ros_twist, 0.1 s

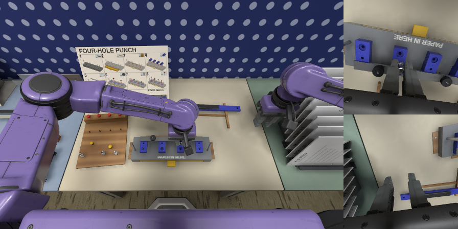R 410 -324 217, 0 0 -100, 0 100 0, 29. L 382 -35 106, 0 1 -100, 0 100 1, 13. Base. Head 0 57. Camera 120 0 717, 54 0 -84, 0 -100 0

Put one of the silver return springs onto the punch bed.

right_twist: {linear: {x: 0.000, y: 0.000, z: 0.000}, angular: {x: 0.00, y: 0.00, z: 0.00}}
right_gripper: {position: 0.030}
left_twist: {linear: {x: -0.022, y: -0.191, z: -0.015}, angular: {x: 0.00, y: 0.00, z: 0.00}}
left_gripper: {position: 0.000}
cmd_vel: {linear: {x: 0.000, y: 0.000}, angular: {z: 0.00}}
head: {pan: 0.00, tilt: 0.00}
